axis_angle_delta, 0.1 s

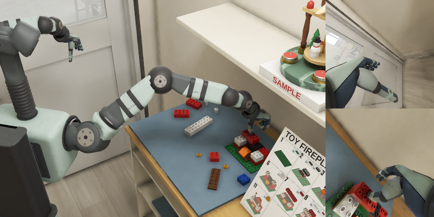R 363 -733 88, -1 0 -100, 71 -71 -1, 43, tips 12 11 105, 20 66 105, 6 67 105, -8 33 55. L 517 58 233, 0 0 -100, -100 0 0, 81, tips 13 10 103, 18 -89 104, 3 -89 105, -11 -90 102. Base. Camera -806 -761 1063, 75 25 -61, 28 -96 -5

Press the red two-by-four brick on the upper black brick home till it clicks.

right position: -0.1 0.1 -0.2; rotation: -0.53 -0.83 -0.19 0.6; gripper: 4.1; thumb: 0.3 0.1 0.1; index: 0.0 0.0 0.0; middle: 0.0 0.0 0.0; ring: 0.0 0.0 0.0
left position: -0.1 0.1 0.1
base: 0.0 0.0 0.0
